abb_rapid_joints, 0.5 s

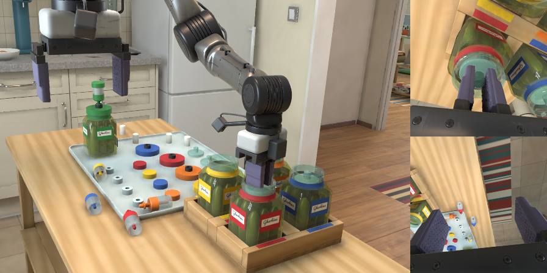R joints 56 11 -70 84 56 -97 65, 518 10 1190, 0 0 -100, 0 -100 0, 94. L joints 13 26 -16 75 29 -82 22, 463 366 967, 0 0 -100, -26 97 0, 14. Torso joints 679. Base. Camera 1127 -144 1330, -82 47 -32, 49 87 4
T_ROB_R: MoveAbsJ [56.4,10.6,-70.2,83.8,55.5,-97.3,65.1], vmax, fine, tool0;
T_ROB_R: g_MoveTo 94.0;
T_ROB_L: MoveAbsJ [12.9,26.0,-15.9,74.8,28.6,-82.1,22.2], vmax, fine, tool0;
T_ROB_L: g_MoveTo 14.3;
Set_torso [678.9];
Set_base [0.0,0.0,0.0];

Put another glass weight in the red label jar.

T_ROB_L: MoveAbsJ [13.0,25.6,-16.2,73.3,28.4,-80.9,21.8], vmax, fine, tool0;
T_ROB_L: g_MoveTo 29.4;
